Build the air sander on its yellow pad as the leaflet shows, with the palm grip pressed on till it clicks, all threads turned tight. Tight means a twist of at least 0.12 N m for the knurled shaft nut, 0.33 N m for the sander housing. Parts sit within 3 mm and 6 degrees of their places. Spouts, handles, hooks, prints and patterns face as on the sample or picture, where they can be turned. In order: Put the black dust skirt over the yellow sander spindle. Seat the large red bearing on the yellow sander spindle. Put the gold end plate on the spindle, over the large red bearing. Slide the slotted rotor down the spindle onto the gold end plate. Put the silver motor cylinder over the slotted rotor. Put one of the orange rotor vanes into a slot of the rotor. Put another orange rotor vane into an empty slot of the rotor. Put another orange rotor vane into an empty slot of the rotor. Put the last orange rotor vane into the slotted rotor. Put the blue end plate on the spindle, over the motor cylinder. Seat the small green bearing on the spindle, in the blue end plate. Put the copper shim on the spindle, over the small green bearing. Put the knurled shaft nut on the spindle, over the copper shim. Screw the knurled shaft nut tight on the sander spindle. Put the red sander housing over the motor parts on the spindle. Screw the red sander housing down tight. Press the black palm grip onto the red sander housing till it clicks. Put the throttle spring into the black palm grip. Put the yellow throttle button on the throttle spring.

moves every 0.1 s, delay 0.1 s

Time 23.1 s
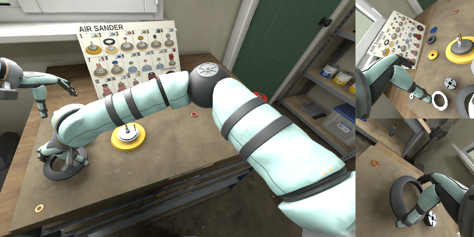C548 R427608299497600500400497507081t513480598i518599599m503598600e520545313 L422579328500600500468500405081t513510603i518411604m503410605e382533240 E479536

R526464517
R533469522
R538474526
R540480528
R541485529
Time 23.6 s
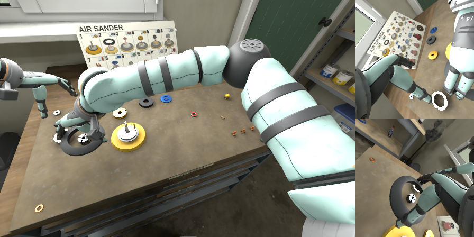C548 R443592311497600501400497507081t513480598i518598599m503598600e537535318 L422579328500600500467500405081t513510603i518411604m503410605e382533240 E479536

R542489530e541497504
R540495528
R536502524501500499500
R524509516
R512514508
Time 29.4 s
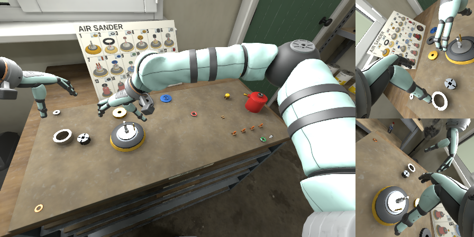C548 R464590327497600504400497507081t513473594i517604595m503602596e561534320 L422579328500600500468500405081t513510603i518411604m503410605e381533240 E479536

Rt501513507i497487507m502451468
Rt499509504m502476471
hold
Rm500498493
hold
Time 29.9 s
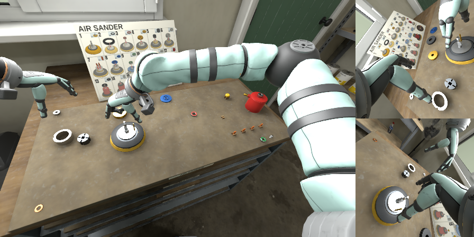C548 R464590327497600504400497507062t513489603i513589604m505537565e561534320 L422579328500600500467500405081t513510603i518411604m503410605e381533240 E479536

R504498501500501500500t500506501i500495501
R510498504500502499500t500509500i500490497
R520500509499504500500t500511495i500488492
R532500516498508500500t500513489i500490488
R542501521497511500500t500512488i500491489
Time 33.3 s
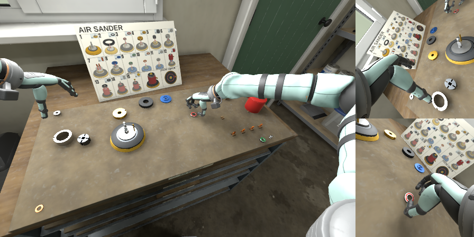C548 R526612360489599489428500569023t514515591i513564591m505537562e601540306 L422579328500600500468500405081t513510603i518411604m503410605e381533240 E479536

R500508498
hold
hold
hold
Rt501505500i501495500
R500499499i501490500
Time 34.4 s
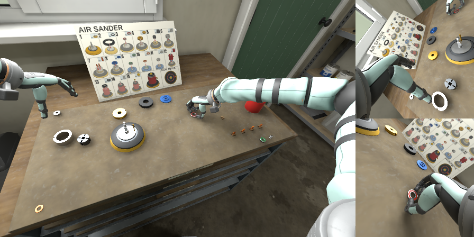C548 R526616360489599489428500570013t514520591i515555592m505537562e600542307 L422579328500600500468500405081t513510603i518411604m503410605e381533240 E479536

Rt500502498i501497498m500500498
Rm500500497
Rt500504499i500496499
Rt500503499m500500497
hold
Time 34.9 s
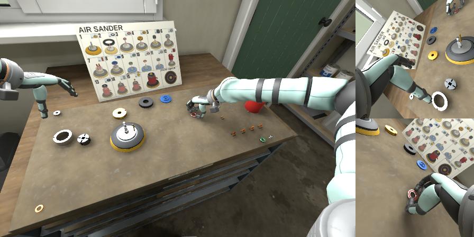C548 R526616360489599489428500570012t514521590i515555591m505537560e600542307 L422579328500600500468500405081t513510603i518411604m503410605e381533240 E479536

Rm500500497
hold
hold
R499497499m500500498
R499495499
R500493499
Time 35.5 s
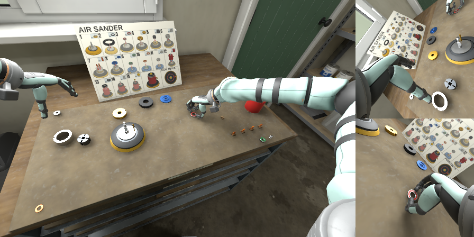C548 R526615360489599489428500569012t515522591i514555592m505537555e600542307 L422579328500600500468500405081t513510603i518411604m503410605e381533240 E479536

R500492499
R500494498
hold
R500498499
hold
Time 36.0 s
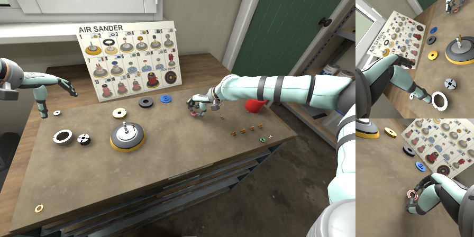C548 R526613360489599489428500570012t515522591i514556592m505537555e601541306 L422579328500600500468500405081t513510603i518411604m503410605e381533240 E479536

R499497499
R498492498
R496486496
R488477492
R478470487
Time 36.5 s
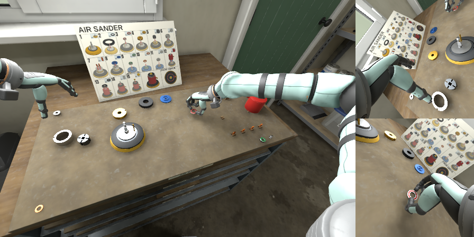C548 R525609360489599489428500570012t515522591i514556592m505537555e601540306 L422579328500600500468500405081t513510603i518411604m503410605e381533240 E479536

R469471483499500500500
R462474479499500501500
R458477478
R458480477499500501500e475489513
R457482476e473490513
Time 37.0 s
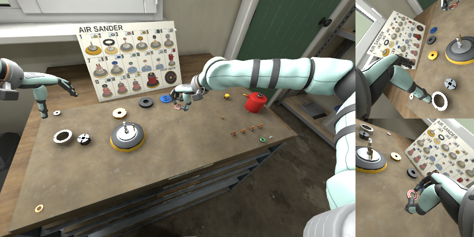C548 R505595350488599488428500570012t515522591i514556592m505537555e595534309 L422579328500600500468500405081t513510603i518411604m503410605e381533240 E479536

R456484476500500501500e469494514
R456487476500500502500
R456489475
R456491476499500501500
R457495476499500501500
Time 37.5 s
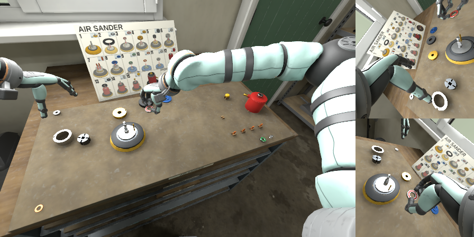C548 R481588336486598487428499570012t515522591i514556592m505537555e578530316 L422579328500600500468500405081t513510603i518411604m503410605e381533240 E479536

R461501478
R468506482500500501500
R481509489
R493509495
R500505498
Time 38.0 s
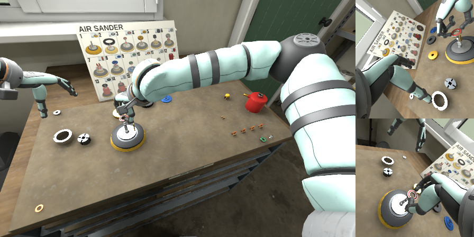C548 R464591328486598486428499570012t515522591i514556592m505537555e561531320 L422579328500600500468500405081t513510603i518411604m503410605e382533240 E479536

R502501499
hold
hold
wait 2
R502499500
hold
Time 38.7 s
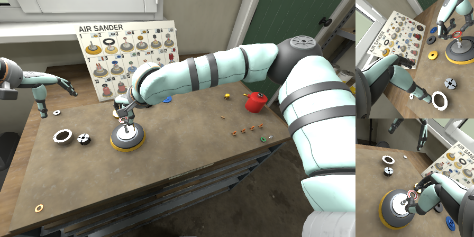C548 R464593328485598486428499570012t515522591i514556592m505537555e560532320 L422579328500600500468500405081t513510603i518411604m503410605e381533240 E479536

Rt499501499
hold
hold
hold
hold
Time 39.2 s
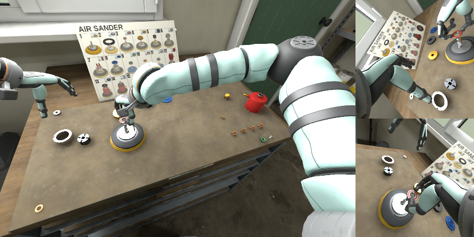C548 R464593328485598486428499570012t514521591i514555592m505537555e561532320 L422579328500600500468500405081t513510603i518411604m503410605e381533240 E479536

hold
R501500499499500502500
R501502500497500504500
R501503500497500503500
R501503499
R500503498
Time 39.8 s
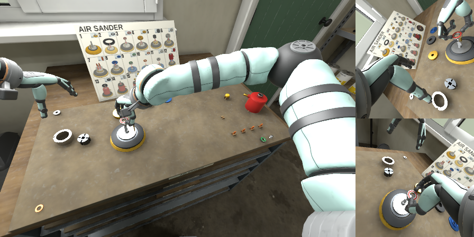C548 R464594328482597483428499570012t514521591i514555592m505537555e562534320 L422579328500600500467500405081t513510603i518411604m503410605e381533240 E479536

R500502498
R501501499
hold
hold
hold
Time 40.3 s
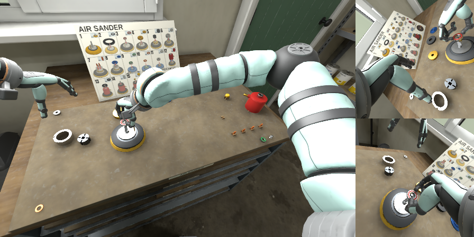C548 R464596328482597483428499570012t514521591i514555592m505537555e562535320 L422579328500600500468500405081t513510603i518411604m503410605e381533240 E479536

R500502499e497499500
R500506499e497503501
R501508499e498506501
R501508499
R501505499
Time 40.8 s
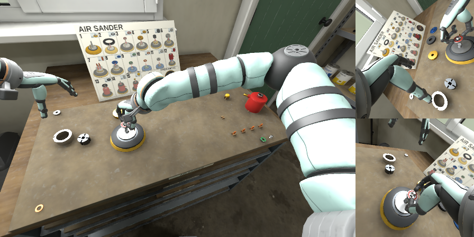C548 R464599328482597483428499570012t514521591i514555592m505537555e561537321 L422579328500600500468500405081t513510603i518411604m503410605e381533240 E479536

R501504499
hold
hold
hold
R501502499
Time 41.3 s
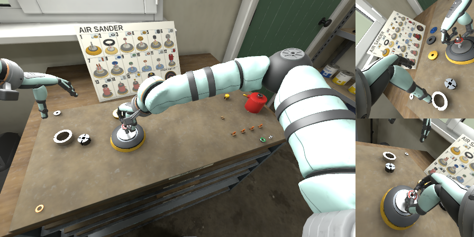C548 R464601328482597483428499570012t514521591i514555592m505537555e561538321 L422579328500600500468500405081t513510603i518411604m503410605e381533240 E479536

R501506499
R501508499
R501507499
R500505499
R500504499
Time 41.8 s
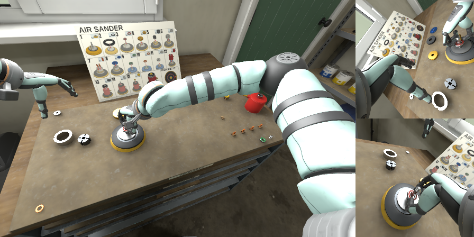C548 R464605328482597483428499570012t514521591i514555592m505537555e561540321 L422579328500600500468500405081t513510603i518411604m503410605e381533240 E479536

R501502499
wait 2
Ri501496498
Rt500501500i500499500
Rt500499500i500501500
Rt500498500
Rt500497500i500502500
Rt500499500i500504500m500500503
Rm500500505
Rm500500505
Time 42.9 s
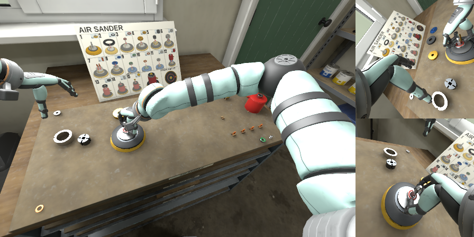C548 R464606328482597483428499570016t514519591i514557592m505537555e561541321 L422579328500600500468500405081t513510603i518411604m503410605e381533240 E479536

R501498499501500500500m500500504
R501496498504500496500m500500503
R501494498506500493500
R501495498504500494500
hold
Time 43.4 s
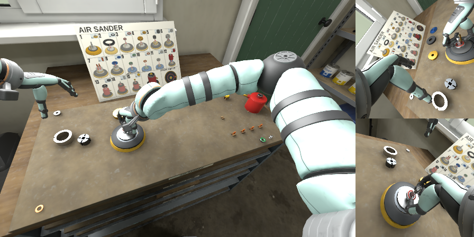C548 R465605328487598488428499570016t514519591i514560592m505537562e558539321 L422579328500600500468500405081t513510603i518411604m503410605e381533240 E479536

hold
hold
Rt500505500i500495500
Rt500509497i501491497m500500499
Rt500501500i500498500m500500501
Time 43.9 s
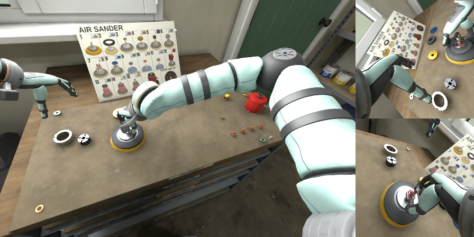C548 R465605328489599489428500570015t514520591i514559592m505537562e558538321 L422579328500600500468500405081t513510603i518411604m503410605e381533240 E479536

Rt500502499i500496499m500500501
Rt502513494i503486493m500500498
Rt500500501i500500501m499500500
Ri499505502m500500501
Rt499495502i497506502m500500501
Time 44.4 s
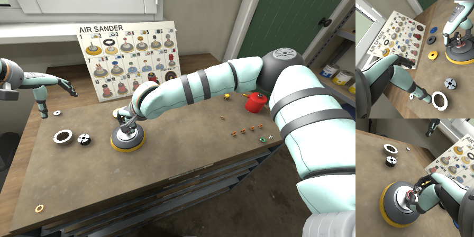C548 R465605328489599489428500570002t515528589i518550590m505537561e558538321 L422579328500600500468500405081t513510603i518411604m503410605e381533240 E479536

Ri498503501
Rt500499500
Ri499499500
R500500499
R500502499
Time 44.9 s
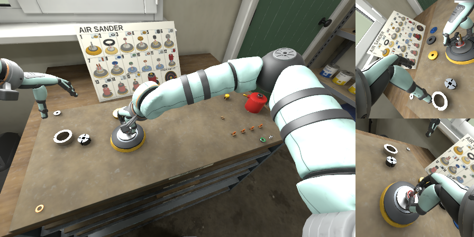C548 R465605328489599489428500570010t514524591i514555592m505537562e558538321 L422579328500600500468500405081t513510603i518411604m503410605e381533240 E479536

R501503499
R501504499
R501505499500503500500
R501507499500508500500t500501500
R501508499500513500500i500501501
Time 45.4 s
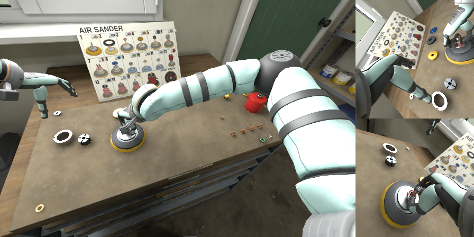C548 R464606328488599490431499572009t514524590i515554591m505537562e557540322 L422579329500600500468500405081t513510603i518411604m503410605e381533241 E479536

R501510499499516500500
R501512499499518499500t501499503
R501513499500518499500t501499502
R500514499500518499500t502504500i500497500m500500499
R500514499499518499500t502508498i501493498m500500497e482504500
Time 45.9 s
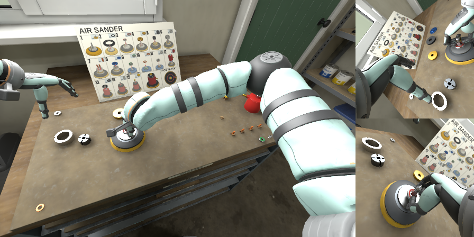C548 R464607329485599494456499590007t513526588i515553589m505537562e552541322 L421579329500600500468500405081t513510603i518411604m503410605e381534242 E479536

R500513499499518499500t502510498i501491498
R500512499500516499500t502507500i501494500m500500497
R499511499500512499500t502504502i500497502m500500497
Rt502500504i499501504
Rt502496505i498504505m500500497
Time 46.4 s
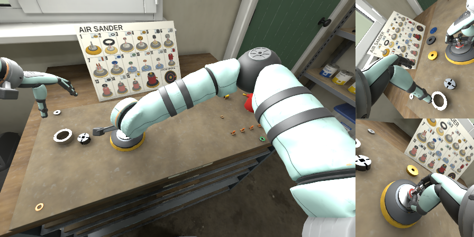C548 R464607329483599498482499598000t513530585i516549587m505537557e545539322 L421579329500600500468500405081t513510603i518411604m503410605e381533242 E479536

hold
Rm500500501
R500512499499497499500t502496505i499505505m500500503
R500512500499490499500
R500512500499486499500m500500503
R499513500499484499500
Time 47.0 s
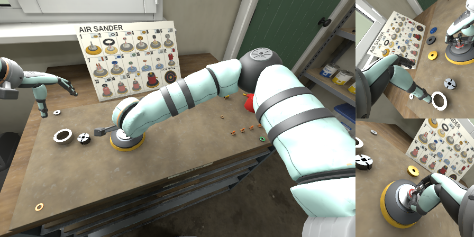C548 R464607329483599497475499597001t513529586i516549587m505536558e546540322 L421579329500600500468500405081t513510603i518411604m503410605e381534242 E479536

R499513500499483499500
R499514499499484499500m500500501
R499514499499484498500
R499514499499483498500
R499514499499483499500e505506500
